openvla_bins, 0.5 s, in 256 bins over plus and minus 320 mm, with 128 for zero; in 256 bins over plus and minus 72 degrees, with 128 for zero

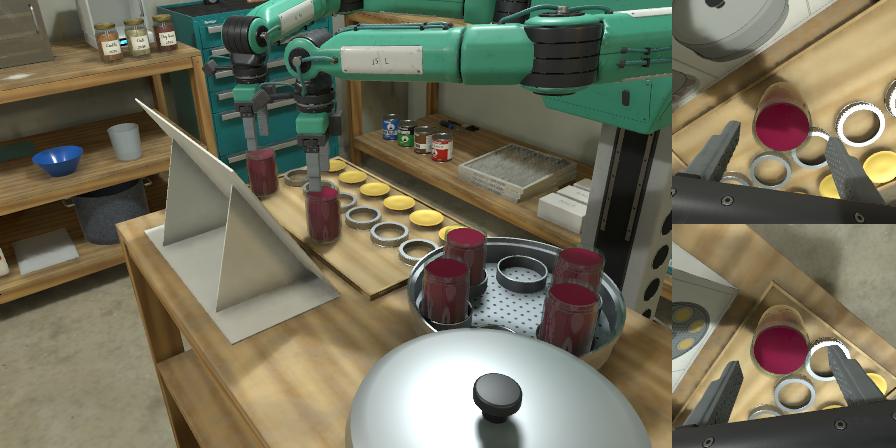R -164 -183 1189, 5 87 49, 15 -49 86, 79. L -29 -89 1006, 5 88 48, 15 -48 86, 79. Base. Camera 1326, -5 -87 -49

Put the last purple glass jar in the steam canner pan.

128 131 128 128 128 128 184 129 131 129 128 128 128 184 128 128 128
